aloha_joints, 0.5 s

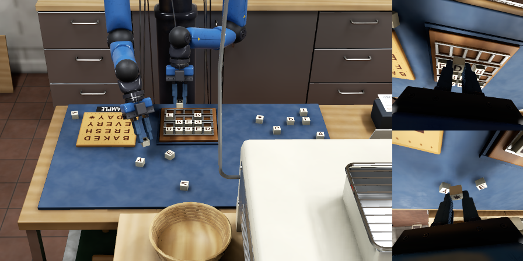R joints -9 9 97 10 -75 -17, 590 -96 85, 48 24 -85, -45 89 0, 23. L joints -42 -8 121 -12 -98 38, 367 17 86, 31 -1 -95, 2 100 0, 23. Torso joints 771. Base. Camera 2104 35 1203, -81 2 -58, 2 100 1
[-0.734, -0.141, 2.105, -0.206, -1.717, 0.664, 0.24, -0.163, 0.157, 1.691, 0.169, -1.310, -0.301, 0.24, 0.771, 0.000, 0.000, 0.000]

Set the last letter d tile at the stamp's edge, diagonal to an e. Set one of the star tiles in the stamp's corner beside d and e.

[-0.751, -0.150, 2.080, -0.206, -1.689, 0.695, 0.00, -0.163, 0.159, 1.689, 0.167, -1.311, -0.299, 0.01, 0.771, 0.000, 0.000, 0.000]
